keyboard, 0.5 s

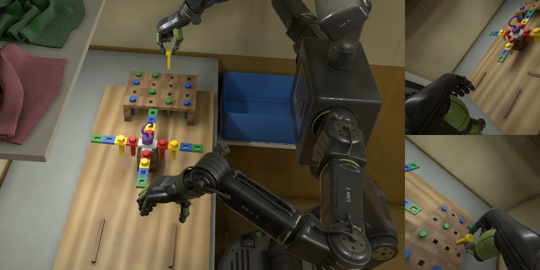R -56 928 1421, 1 100 0, -100 1 3, 8, tips 15 30 124, 16 62 125, 6 44 67, -10 40 59, -21 40 54. L -27 931 751, 0 100 -2, 89 -1 -46, 66, tips 15 -6 124, 21 -87 125, 4 -87 125, -13 -87 121, -27 -87 110. Base. Camera 1161, 4 67 74, 100 -6 0

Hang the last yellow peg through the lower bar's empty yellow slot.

R> a21 f21 s109 x8 middle 0 1 -3 ring 0 1 -1 little 0 1 -2 L> s1
